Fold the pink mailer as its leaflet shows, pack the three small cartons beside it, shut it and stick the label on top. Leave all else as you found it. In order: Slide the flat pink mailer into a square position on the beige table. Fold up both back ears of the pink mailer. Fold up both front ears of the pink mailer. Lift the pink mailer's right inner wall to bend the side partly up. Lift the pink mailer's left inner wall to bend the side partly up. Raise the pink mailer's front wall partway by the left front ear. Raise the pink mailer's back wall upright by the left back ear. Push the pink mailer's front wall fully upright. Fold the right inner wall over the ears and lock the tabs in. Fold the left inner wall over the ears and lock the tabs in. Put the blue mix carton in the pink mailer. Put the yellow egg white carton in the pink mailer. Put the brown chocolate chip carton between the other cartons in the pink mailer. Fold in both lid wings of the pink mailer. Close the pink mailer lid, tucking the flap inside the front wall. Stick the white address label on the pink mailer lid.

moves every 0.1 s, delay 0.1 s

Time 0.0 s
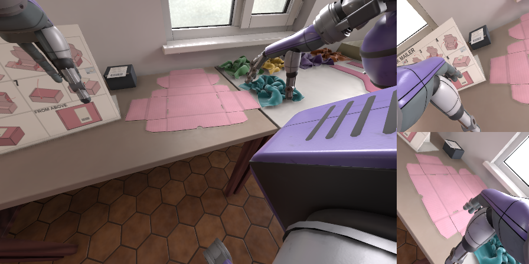C547 R547545334500600500434500575096t515488623i521606624m504606625r487607622e611547289 L440532311500600500566500425096t515512623i521394624m504394625r487393622e411501234 E459547

hold
E509499
E532498
E564496
E597494
E623492
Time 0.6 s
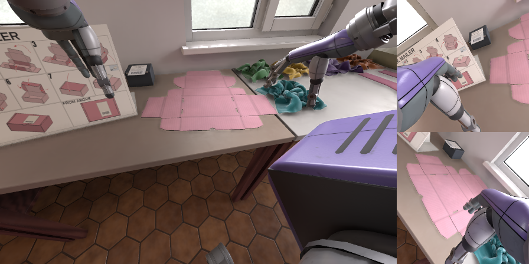C546 R563545325500600500446500584096t515488623i521606624m504606625r487607622e619547270 L454533320500600500553500415096t515512623i521394624m504394625r487393622e413501248 E468546

E640491
E643491
E631492
E607494
E573496
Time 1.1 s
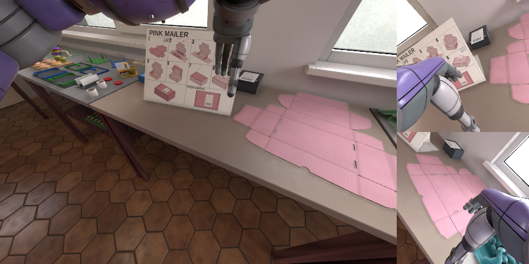C544 R611546260500600500515500599096t515488623i521606624m504606625r487607622e617548182 L525534328500600500485500401096t515512623i521394624m504394625r487393622e447502301 E509544

hold
hold
hold
hold
hold
hold
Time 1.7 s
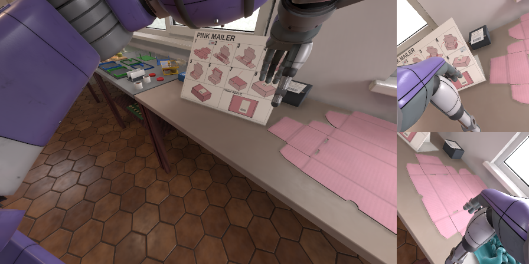C543 R615547238500600500534500594096t515488623i521606624m504606625r487607622e606548160 L543534321500600500466500406096t515512623i521394624m504394625r487393622e462502310 E520543

hold
R500498500 L500498500
R500494500e502498503 L500493500e503504502
R500488499e502495505 L500487499e505504503
R500482500e502489505 L500482499e505499501
R499478500e502483504 L500478499501500500500e505493499
R500473500500500500500e504479505 L500473500e506490498
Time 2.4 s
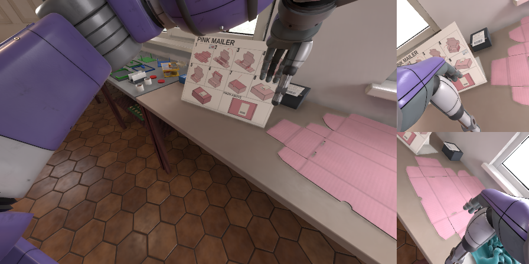C543 R615547240500600500534500594096t515488623i521606624m504606625r487607622e607550164 L544534322500600500466500406096t515512623i521394624m504394625r487393622e464508311 E520543

R500470500e505477506 L500471500e506488497
R500474500e504479505 L500474500e505487497
R500478500e502481503 L500478500e504486498
R500478500e502481502 L500478500e503486498
R500478500e501481502 L500478500e503486498
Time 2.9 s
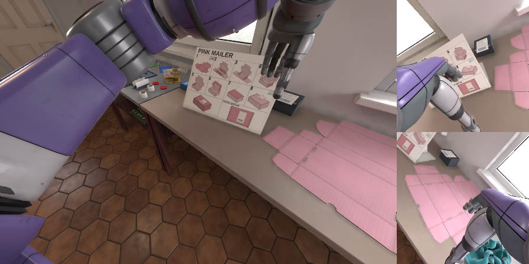C543 R616545242500600500534500594096t515488623i521606624m504606625r487607622e610551169 L545531325500600501466501406096t515512623i521394624m504394625r487393622e467513313 E520543

R500479500e501481502 L500479500e503486498
R500477500e501480502 L501477500e503485497
R500477500e501480502 L501477500e503485497
R500478501e501480502 L500478500e503486497
R500478501e501480502 L500478500e503486497
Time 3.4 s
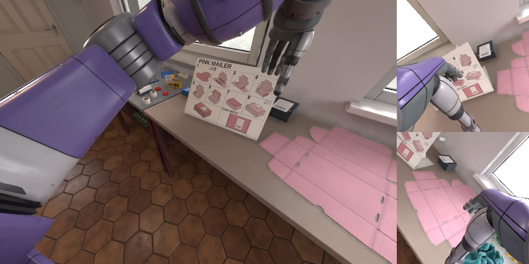C543 R617544245500600500534500594096t515488623i521606624m504606625r487607622e612551173 L546531327500600501466501406096t515512623i521394624m504394625r487393622e471516314 E520543

R500478500e501481502 L500479501e504487497
R500482500e500484501 L500483501e504491497
R500488500e498488501 L500489500e503495497
R500495501e499495502 L500496501499500500500e504502497
Re500500502 L501500501e504505499
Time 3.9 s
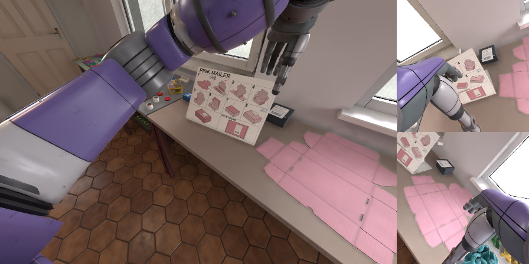C543 R618546248500600500534500594096t515488623i521606624m504606625r487607622e613555177 L547533331500600501466501406096t515512623i521394624m504394625r487393622e474524315 E520543

Le502504500
hold
hold
hold
B501498497
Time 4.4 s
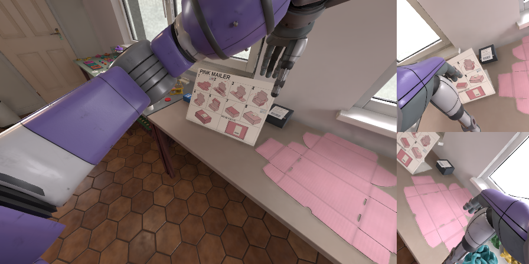C543 R618546248500600500534500594096t515488623i521606624m504606625r487607622e613555178 L547534331500600500466500406096t515512623i521394624m504394625r487393622e475525315 E520543

B505492488
B509485477
L503500500 B513478466
B516472458
B519467452
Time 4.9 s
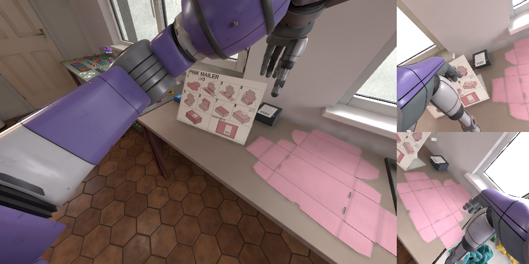C543 R618546248500600500534500594096t515488623i521606624m504606625r487607622e613555177 L547534331500600500466500406096t515512623i521394624m504394625r487393622e475525315 E520543

B519466450
B519467450
B517470454
R499499499 B515474460
B511481471
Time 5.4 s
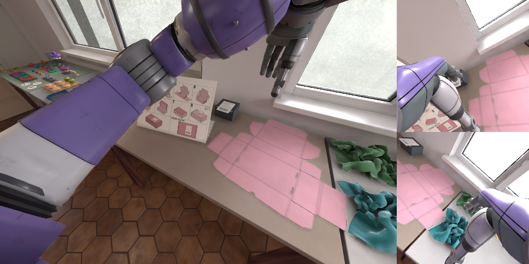C543 R618546248500600500534500594096t515488623i521606624m504606625r487607622e613555178 L547534331500600500466500406096t515512623i521394624m504394625r487393622e474525315 E520543

B507488481
hold
hold
hold
hold
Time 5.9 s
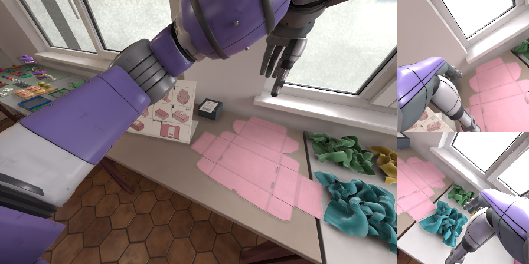C543 R618546248500600500534500594096t515488623i521606624m504606625r487607622e613555178 L547534331500600500466500406096t515512623i521394624m504394625r487393622e475525315 E520543

hold
hold
hold
hold
E491500
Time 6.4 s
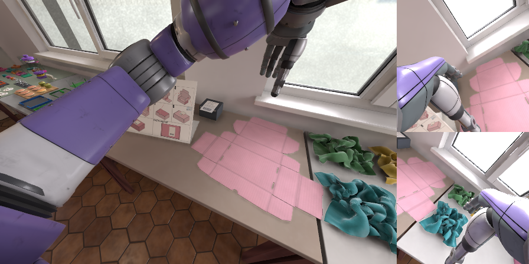C543 R618546248500600500534500594096t515488623i521606624m504606625r487607622e613555178 L547534331500600500466500406096t515512623i521394624m504394625r487393622e475525315 E520543

E468500
E441500
E424500
E430500
hold
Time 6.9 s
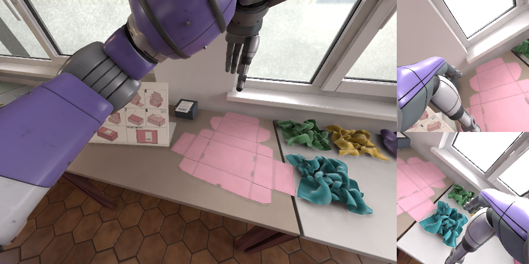C543 R611546275500600500511500599096t515488623i521606624m504606625r487607622e622555205 L522534339500600500489500401096t515512623i521394624m504394625r487393622e455525306 E507543

hold
hold
hold
hold
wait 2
R488514513499494500500 L496517505499509501500e485505499
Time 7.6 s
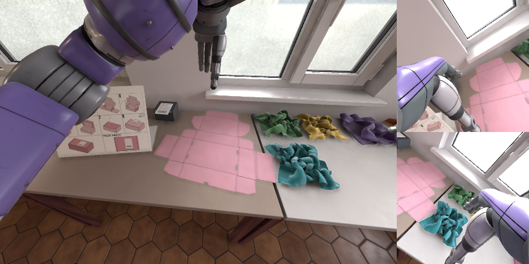C543 R605546287500600500499500600096t515488623i521606624m504606625r487607622e624555219 L509534340500600500500500400096t515512623i521394624m504394625r487393622e447525301 E500543

R475528526498488499500 L492533509499518501500e473515498
R469533531498486499500 L489541512498522501500e471524497
R469534531499486499500 L490541512498523501500
R471533531499486499500 L491540511498522501500
R471533531499485499500 L491539510499521501500
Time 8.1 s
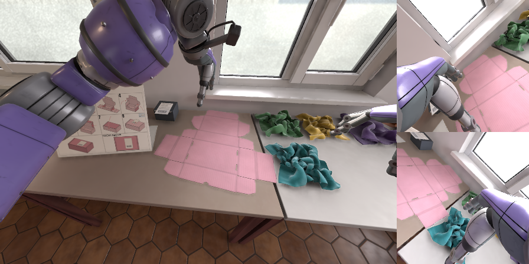C543 R592561301502600497478503597096t515488623i521606624m504606625r487607622e625551221 L505551345497600498467497406096t515512623i521394624m504394625r487393622e436533299 E500543

R470533531499485499500 L490539511499521501500
R469534531499486500500 L490541511498522502500
R471533530499487500500 L491539511498521502500
R471534531499486499500 L491540510498522501500
R471534531498486499500e480451555 L490539511499522501500
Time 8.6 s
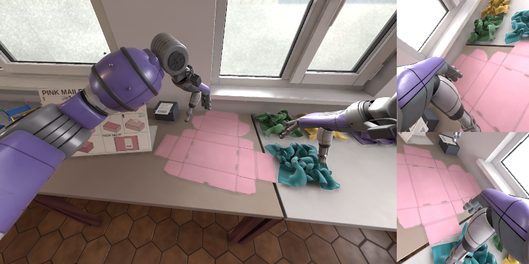C543 R576579317505600494453508588096t515488623i521606624m504606625r487607622e626526234 L500573351493600496433492427096t515512623i521394624m504394625r487393622e428546296 E500543

R470534531498486500500e475471558 L490540511499522501500
R470533531499486500500e473487556 L491539511499522502500
R470533532499485500500 L491540510499522502500
R469534532499485500500 L491539511499522501500
R469534532499486500500 L491540511498522501500
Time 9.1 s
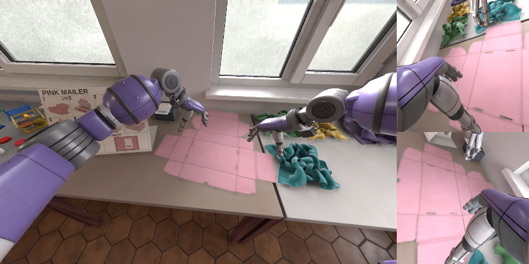C543 R559599335509599492430512570096t515488623i521606624m504606625r487607622e609513269 L494597357489599497408489464096t515512623i521394624m504394625r487393622e432556295 E500543

R469534532499486499500 L491539511499522502500
R472531529499487499500 L492536510499520502500
R482519517500492500500 L495522506499512501500
R493506506501497501500 L498507502500504501500
L499500499501501501500
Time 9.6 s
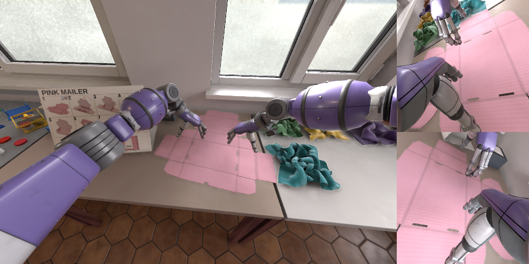C543 R547611346512599492419514556096t515488623i521606624m504606625r487607622e598524284 L491611361486599498401486491096t515512623i521394624m504394625r487393622e443557296 E500543

hold
hold
hold
hold
R500515500 L500514501
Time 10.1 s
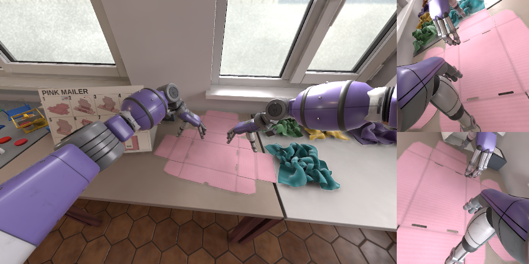C543 R547611346511599492419514556096t515488623i521606624m504606625r487607622e598524284 L490611361486599499401486491096t515512623i521394624m504394625r487393622e443557296 E500543

R500529500 L500528501
R500529500 L500528501
R500518501 L500518501
R500509500 L500509500
L499504499
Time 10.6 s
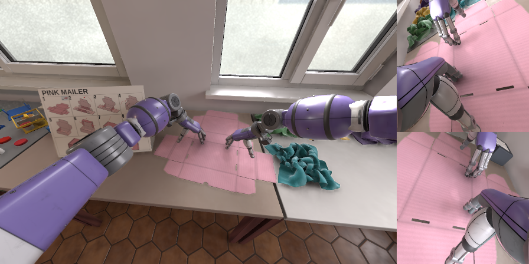C543 R547621347511599493419513556096t515488623i521606624m504606625r487607622e596531286 L491621362486599499401486491096t515512623i521394624m504394625r487393622e447560296 E500543

hold
hold
R499503493499498499500 L497503490500498501500e480506495
R497502487499495499500m500502500 L494503479500496501500e462512490
R496502484499494499500 L492502473499495501500m501499501
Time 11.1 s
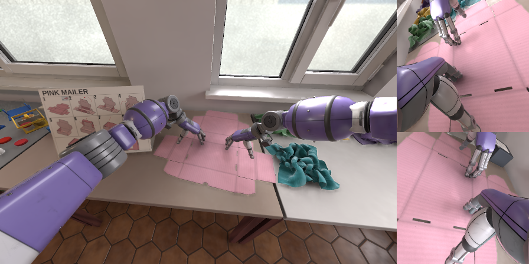C543 R546622344511599494417513554096t515488623i521606624m503606625r487607622e597530285 L489622358487599499402487488096t515512623i521394624m503393625r487393622e439563293 E500543

R496502484499494499500m501501501 L493502473499494501500
R496502485498494499500 L493502473499494501500m502501501
R495502486498494499500 L492503473498494501500m502502501
R495502485499494499500m502498501 L491503474498494501500m502503501
R494502485499493499500 L491502473499494501500
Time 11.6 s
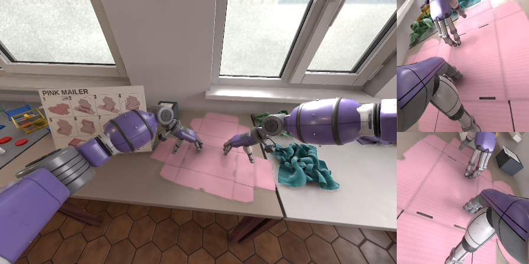C543 R544621338512599495412513546096t515488623i521606624m503608625r487607622e599529284 L486621345487599498403487477096t515512623i521394624m504391625r487393622e425567287 E500543

R492502487498493499500 L489502474499495501500m501504501
R488502488498494499500m501498500 L487502477499495501500
R484503489499494499500 L483502480499495501500m500504500
R481503491499495499500 L480502483498496501500
R478502494499497499500 L476502488498497501500
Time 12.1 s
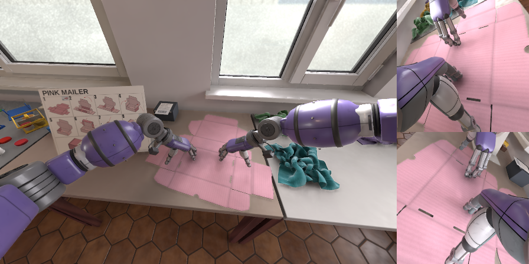C543 R538621332512599496408513536096t515488623i521606624m504604625r487607622e598528284 L480621333488599497406487468096t515512623i521394624m505394625r487393622e412570278 E500543

R477502496499498499500 L476502493499498501500
R485502497m501503500 L483502497
R495500498m501504500 L493500498
R500491499m501505500 L499491499m499503501
R500480500m500504500 L500479500
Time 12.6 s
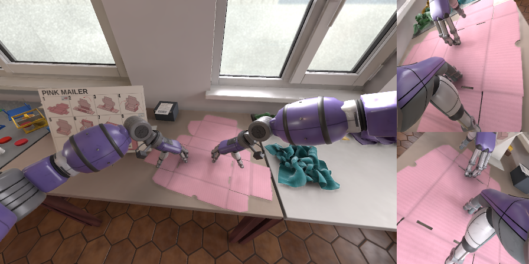C543 R531621330513599496407514534096t515488623i521606624m505606625r487607622e593527288 L472621330488599496407487466096t515512623i521394624m505395625r487393622e405569273 E500543

R499473500m499500500 L499473500m499499500
R500475500 L500474500m500498500
R500484500 L500484500
R500494500 Lm500499500
L500500500
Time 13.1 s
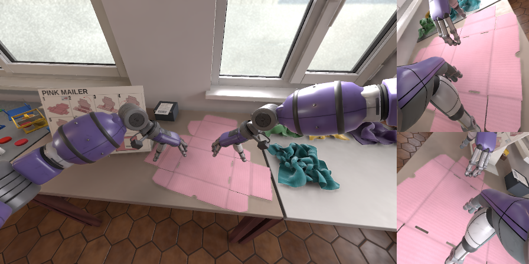C543 R531610331513599496407514534096t515488623i521606624m504607625r487607622e595520286 L472610331487599495407486466096t515512623i521394624m504395626r487393622e404564275 E500543

hold
hold
R504499501
R512495504501501499500
R524490507502504497500
R536484509503506496500
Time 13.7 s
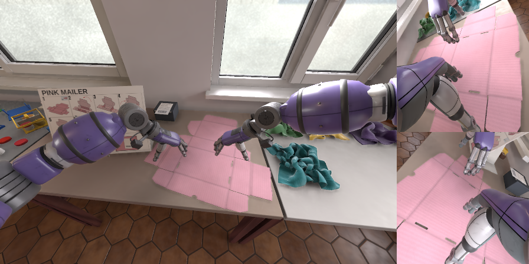C543 R535609332515599496408515535096t515488623i521606624m504607625r487607622e597520284 L472610331487599495407486466096t515512623i521394624m504394626r487393622e404564275 E500543

R546479509504507496500e520486478
R556474509505508495500e524484471
R564470505505510495500e527485464
R566470500505511496500e528490459
R566470494505511497500e528495454 Le499497501
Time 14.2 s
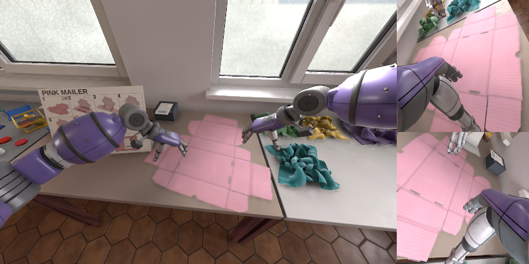C543 R564595336522598502416518551096t515488623i521606624m504607625r487607622e609513271 L472610331487599495407486466096t515512623i521394624m504394626r487393622e404564275 E500543

R562473487504512499500e527502451
R556479482503512501500e525511450
R548485478503510504500e522521451
R537492477503508506500e518530454
R525498478502507508500e512537462
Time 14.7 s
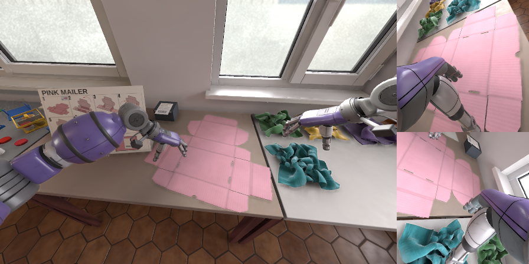C543 R595583326518598505428509569096t515488623i521606624m504607625r487607622e625521239 L472610331487599495407486466096t515512623i521394624m504394626r487393622e403564275 E500543

R512503482502504510500 L500500500
R500506487502501510500e502542479
R490508491502499511500e499544486
R483507495502498510500e496543493
R478505499503496510500e493540499
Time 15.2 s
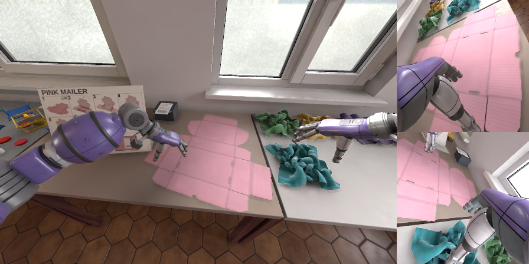C543 R595586320500600509430494571096t515488623i521606624m504607625r487607622e627540229 L472610330487599495407486466096t515512623i521394624m504394626r487393622e403564275 E500543

R477504501503495509500e492535503
R478502503503495507500e492529506
R480501503502495505500e492524508
R485499503502496504500e494515506
R491500502e496509504
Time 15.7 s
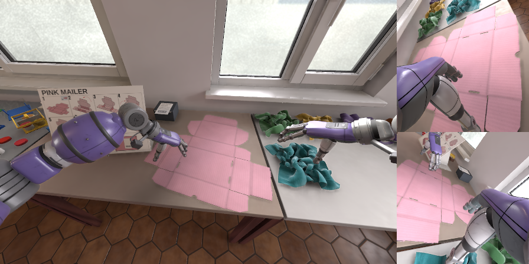C543 R582587321485598513425480563096t515488623i521606624m504607625r487607622e622559231 L472610331487599495407486466096t515512623i521394624m504394626r487393622e403564275 E500543

R496500500
R499500500
hold
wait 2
Lt500502499i500497499m500498499
Lt500509496i500489495m500493496r500497498
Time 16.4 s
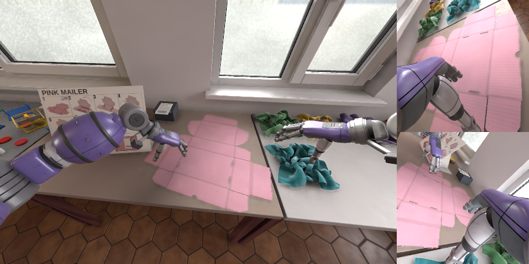C543 R581587322485598513425480563096t515488623i521606624m504607625r487607622e622560232 L472610330487599495407486466096t515512623i521394624m504394626r487393622e403564275 E500543

Lt500516491i500482489m500484491r500489494
Lt499519487i500482487m500483488r500485491
Lt500515487i500485487m500484487r500484489
Lt500508493m500490491
Lt500504496r500493494
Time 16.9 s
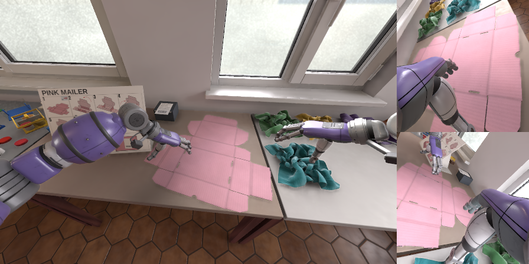C543 R581587322485598513425480563096t515488623i521606624m504607625r487607622e622560232 L472610330487599495407486466096t515534609i521373610m504373611r487376611e403564275 E500543

Lr500494495
L501500500r500496496
L511504502502506499500
L524508506503512498500
L531511507504516497500
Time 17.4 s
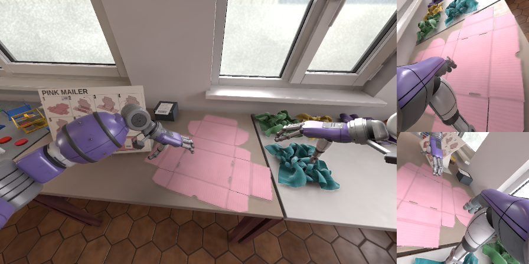C543 R581587322485598513425480563096t515488623i521606624m504607625r487607622e622560232 L475611331488599498405488472096t515537606i521370607m504370608r487369605e405564276 E500543

L532511508505517497500
L531512507505516497500
L531511507505516497500
L532511507505517497500
L531511507505516497500
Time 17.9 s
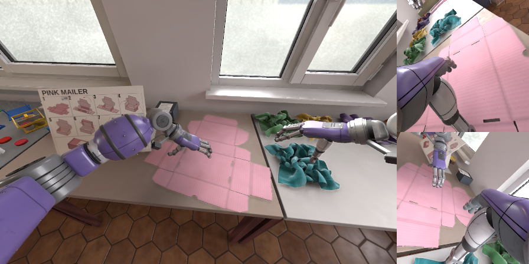C543 R581587322485598513425480563096t515488623i521606624m504607625r487607622e622560232 L493618336494599509400494501096t515537606i521370607m504370608r487369604e418569283 E500543

L531511507505516497500
L531511507505516497500
L522514505504511498500
L510518502502505499500
L502520501
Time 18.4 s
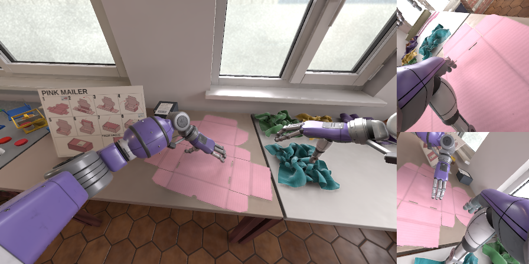C543 R581587322485598513425480563096t515488623i521606624m504607625r487607622e622560232 L507624339502599517404497526096t515537606i521370607m504370608r487369604e433572288 E500543

L500519500e503505498
L499514500e501502499
hold
hold
Lt500499500i501503502m501503503
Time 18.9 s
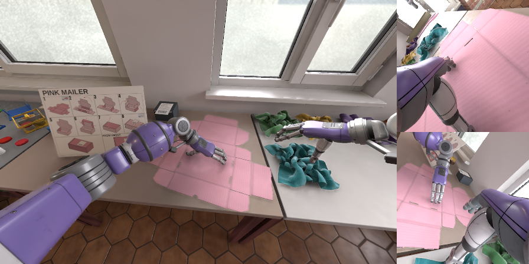C543 R581587322485598514425479563096t515488623i521606624m504607625r487607622e622560232 L508629340505598517404500527096t514537606i520368606m503368606r487369604e435574287 E500543

Lm502503503
Lt501499501i501504503
Lm502504504
R500500502 Li501504503
Lt502499501i501505503m502504504
Lm502505504
L498510499i501505503
Lt502498502i501505504m502505505
L499510498500499503500
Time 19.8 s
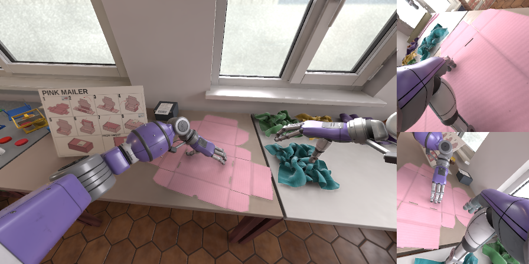C543 R581587322485598514425480563096t515488623i521606624m504607625r487607622e622560232 L508629340506598517404501527096t515537605i521369606m504368607r487369604e435574287 E500543

L501510496500495504500m502505505
L503511494499492504500m502505504
L503511493499491504500m501506504
L502511492500491504500
L499511489500490504500t505498502i499504503
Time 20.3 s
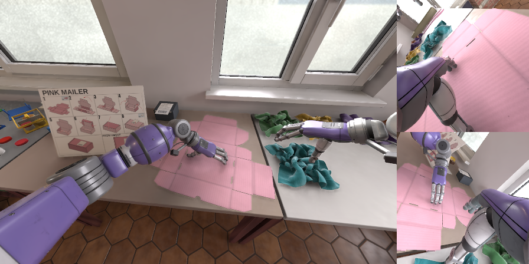C543 R581587322485598514425480563096t515488623i521606624m504607625r487607622e622560232 L510628339505598518402502518096t513537606i522370607m505369608r487369604e433575286 E500543

L498511487499490504500m500506504
L497511486499490504500t506498502
L496511488499491504500
L496511492t507498502m501507503
hold
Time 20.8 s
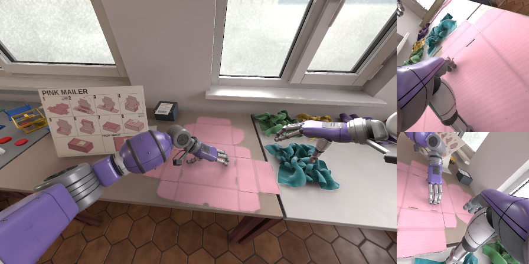C543 R581587322485598514425479563096t515488623i521606624m504607625r487607622e622560232 L510629333502598518400501503096t513537606i521370607m504368608r487369604e428577282 E500543

hold
L492510493499495504500t507498503m502508504
L487510488499492504500
L481511487499491503500t507497502
L477511489499493503500
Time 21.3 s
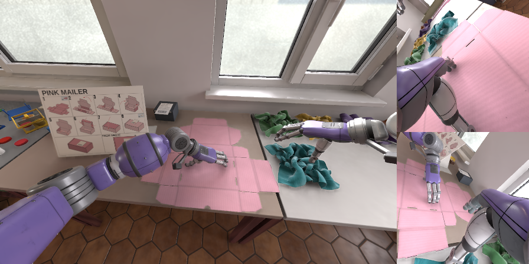C543 R581587322485598514425479563096t515488623i521606624m504607625r487607622e622560232 L508628331500598518400501497096t515537606i520370607m503369608r487369604e425578280 E500543

L472511494499495503500t505497502
L472511498
L479511499
Lt502498502
Lt501498501i501505502
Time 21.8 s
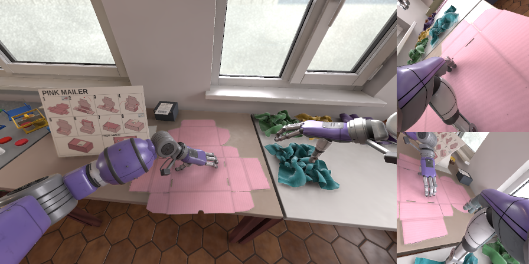C543 R581587322485598514425479563096t515488623i521606624m504607625r487607622e622560232 L498628328499598519400501491096t518536606i521370607m504370608r487369604e416577275 E500543

Lt500498501
L495509499t500499501
L495501499t499499501
R498501502500499501500 L494490500e496491505
R489507510500495501500 L487481506499501502500t499500500
R479514520500492500500 L480475512t498501500i500498500m500499500
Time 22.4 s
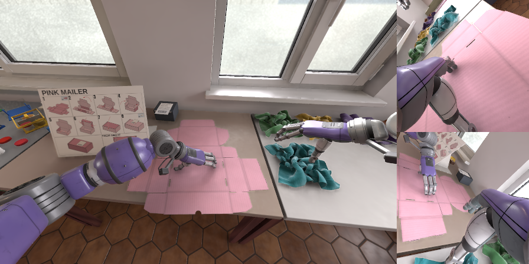C543 R580587322484598513424479562096t515488623i521606624m504607625r487607622e621561234 L496625328497598518400499491096t517535607i522374609m505375611r487369604e413574276 E500543

R473517526500490500500 L475475516499502501500i499496498m499495497
R471517526500489500500 L474475516500502501500m499494496
R481510516500493500500 L484485510500502500500
R493503505 Lt500500499
hold
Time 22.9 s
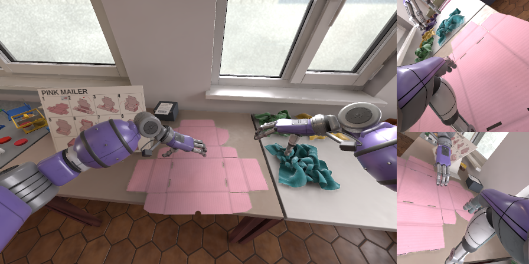C543 R568594333482598510416479550096t515488623i521606624m504607625r487607622e614569248 L486615334497598518400498494096t515536607i521371607m504370608r487369604e409568277 E500543

hold
L500500500
hold
hold
R500501499
hold
